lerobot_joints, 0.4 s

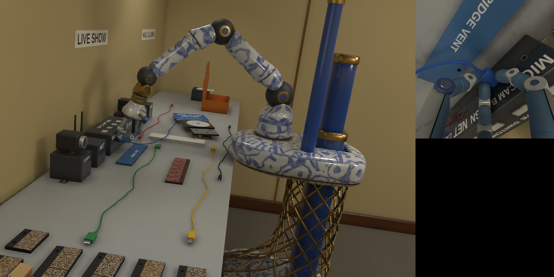R joints -12 45 8 88 -18 34 20, 626 159 52, 27 0 -96, 95 19 26, 17, tips 0 -14 149, 20 15 146, -10 5 147. Torso joints 528. Base. Camera 217 1642 508, 6 -96 -27, -99 -10 12
{"j1.pos": -11.9, "j2.pos": 44.7, "j3.pos": 8.3, "j4.pos": 87.7, "j5.pos": -18.3, "j6.pos": 34.4, "j7.pos": 20.3, "grip.pos": 12, "thumb_x.pos": 0.0, "thumb_y.pos": -14.2, "thumb_z.pos": 148.6, "index_x.pos": 19.7, "index_y.pos": 14.9, "index_z.pos": 146.0, "middle_x.pos": -9.9, "middle_y.pos": 5.5, "middle_z.pos": 146.9, "t1.pos": 527.5, "forward.pos": 0.0, "left.pos": 0.0, "turn_left.pos": 0.0}

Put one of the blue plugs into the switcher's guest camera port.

{"j1.pos": -12.8, "j2.pos": 42.7, "j3.pos": 7.3, "j4.pos": 92.0, "j5.pos": -18.9, "j6.pos": 31.0, "j7.pos": 21.8, "grip.pos": 3, "thumb_x.pos": 0.0, "thumb_y.pos": -5.6, "thumb_z.pos": 146.3, "index_x.pos": 19.6, "index_y.pos": 5.2, "index_z.pos": 146.5, "middle_x.pos": -7.3, "middle_y.pos": 1.0, "middle_z.pos": 145.4, "t1.pos": 527.5, "forward.pos": 0.2, "left.pos": 0.0, "turn_left.pos": 0.0}
